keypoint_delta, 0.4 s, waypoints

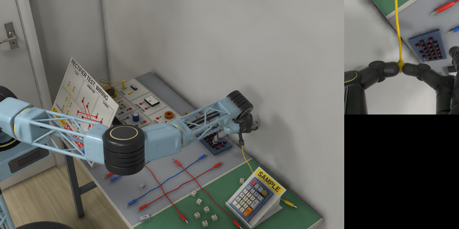R 271 1203 1289, 15 87 47, -99 16 2, 3, tips 0 -16 158, 30 94 176, 0 11 161, -30 105 172. Base. Camera 1358, 0 65 76, 100 -1 0

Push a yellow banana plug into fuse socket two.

R476410525550488480562496481t500511493i500500500m500484491r500502498
